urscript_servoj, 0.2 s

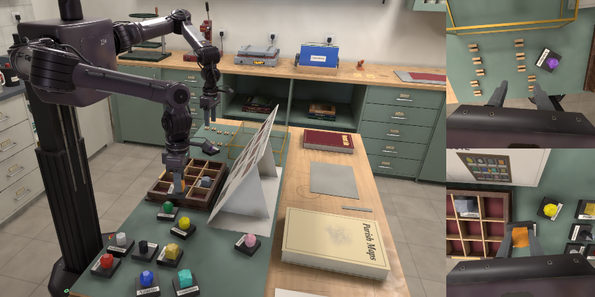R joints 100 39 -115 90 -71 8 130, 521 -221 119, 0 0 -100, 18 -98 0, 28. L joints 111 56 -126 107 -68 5 -50, 451 289 123, 0 0 -100, -15 -99 0, 50. Torso joints 817. Base. Camera 876 -998 673, -24 86 -45, 96 28 2
servoj([1.7471, 0.6856, -2.0103, 1.5689, -1.2437, 0.1352, 2.2656]) # right
rq_move(191) # right
servoj([1.9299, 0.9767, -2.2062, 1.8750, -1.1926, 0.0873, -0.8670]) # left
rq_move(138) # left
set_torso([0.817])
set_base([0.000, 0.000, 0.0000])

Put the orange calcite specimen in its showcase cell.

servoj([1.7471, 0.6849, -2.0105, 1.5667, -1.2441, 0.1362, 2.2641]) # right
rq_move(255) # right
servoj([1.9293, 0.9751, -2.2059, 1.8739, -1.1925, 0.0878, -0.8664]) # left
set_base([-0.001, 0.050, -0.0544])
